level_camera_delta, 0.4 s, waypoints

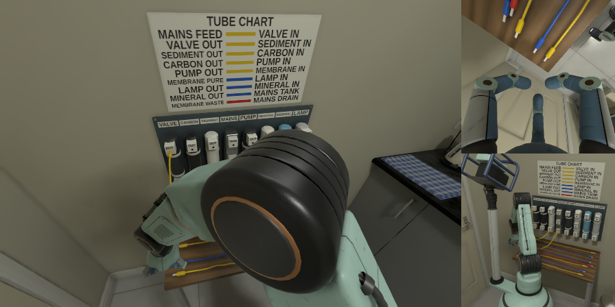R -209 619 248, -17 98 12, 23 16 -96, 26, tips 0 -21 132, 18 10 133, -18 11 133. Base. Head -8 36. Camera 1547, 0 59 81, 100 0 0

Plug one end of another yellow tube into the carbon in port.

R513554563501499499501t500500500i501500500m500500499 B500500500 E500500
